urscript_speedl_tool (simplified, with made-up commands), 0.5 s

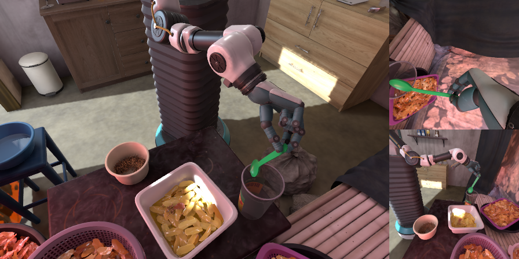R 183 358 283, 5 64 -77, 100 -1 5, 0, tips 12 39 123, 23 50 125, 5 52 126, -10 43 56, -22 42 51. Camera 701, 0 73 68, 100 1 0

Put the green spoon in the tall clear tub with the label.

speedl(in_tool([0.112, 0.001, 0.103, 0.00, -0.01, -0.02]), a=5)
rq_move(254)
set_thumb([0.001, -0.002, 0.003])
set_index([0.000, 0.000, 0.003])
set_middle([-0.001, -0.012, -0.008])
set_ring([0.000, 0.000, 0.000])
set_little([0.000, 0.000, 0.000])
